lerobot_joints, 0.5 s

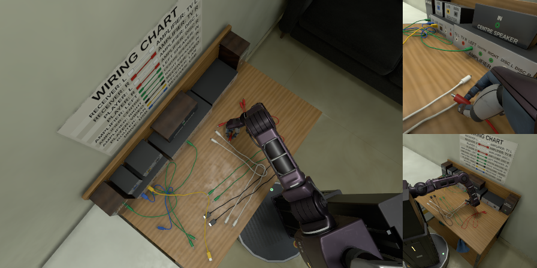R joints 137 78 109 86 -93 -71 -121, 142 -537 39, 26 42 -87, 85 -53 0, 3, tips 15 28 104, 13 49 106, 6 38 54, -8 35 48, -18 34 44. Torso joints 641. Base. Camera 379 -323 1240, -9 -23 -97, -93 38 0
{"j1.pos": 136.6, "j2.pos": 78.0, "j3.pos": 109.3, "j4.pos": 85.7, "j5.pos": -92.6, "j6.pos": -70.6, "j7.pos": -120.5, "grip.pos": 4, "thumb_x.pos": 14.9, "thumb_y.pos": 27.7, "thumb_z.pos": 104.3, "index_x.pos": 13.1, "index_y.pos": 48.9, "index_z.pos": 106.0, "middle_x.pos": 5.6, "middle_y.pos": 37.9, "middle_z.pos": 53.7, "ring_x.pos": -8.3, "ring_y.pos": 34.9, "ring_z.pos": 48.2, "little_x.pos": -18.0, "little_y.pos": 34.4, "little_z.pos": 43.9, "t1.pos": 641.2, "forward.pos": 0.0, "left.pos": 0.0, "turn_left.pos": 0.0}

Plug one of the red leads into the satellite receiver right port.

{"j1.pos": 141.0, "j2.pos": 71.4, "j3.pos": 100.8, "j4.pos": 91.4, "j5.pos": -92.2, "j6.pos": -74.8, "j7.pos": -119.7, "grip.pos": 0, "thumb_x.pos": 15.3, "thumb_y.pos": 36.1, "thumb_z.pos": 101.9, "index_x.pos": 14.8, "index_y.pos": 39.6, "index_z.pos": 103.1, "middle_x.pos": 5.5, "middle_y.pos": 37.7, "middle_z.pos": 53.1, "ring_x.pos": -8.9, "ring_y.pos": 35.5, "ring_z.pos": 48.2, "little_x.pos": -17.7, "little_y.pos": 34.4, "little_z.pos": 44.3, "t1.pos": 641.6, "forward.pos": 0.1, "left.pos": 0.0, "turn_left.pos": 0.0}
